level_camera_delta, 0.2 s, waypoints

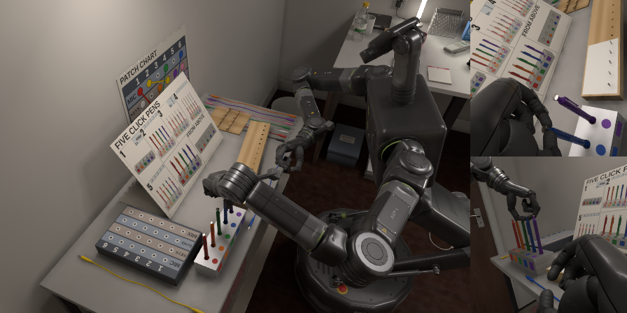R 177 840 787, -15 45 -88, -88 -46 -8, 4, tips 17 33 106, 18 61 108, 6 43 74, -10 40 66, -21 39 60. L -29 766 605, -6 100 0, 38 3 -93, 0, tips 18 -36 106, 19 -54 107, 6 -45 64, -10 -42 57, -22 -41 52. Base. Camera 1695, 0 70 71, 100 0 0

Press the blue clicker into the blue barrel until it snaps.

R500500500t500500500i500500500m500501500r500499500l500500500 L501512500500500500500t500497499i501504498m500500500r500500500l500500501 B500500500
